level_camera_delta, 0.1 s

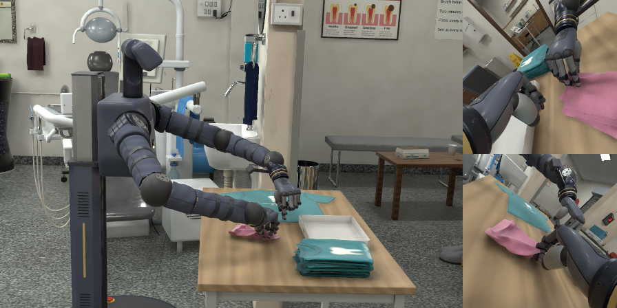R 129 676 1910, 16 88 44, 30 -47 83, 0, tips 15 43 122, 22 55 126, 5 53 125, -13 47 122, -27 49 110. L 206 635 1970, 8 97 -24, -32 26 91, 0, tips 22 -44 82, 17 -47 124, 6 -44 74, -10 -40 66, -23 -39 60. Base. Camera 705, 1 21 98, 100 -3 0

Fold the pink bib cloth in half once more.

R500500500t504529484i497478490m500490495r500500500l500501500 L497508492t500500499i500499500m500500500r500500500l500500501
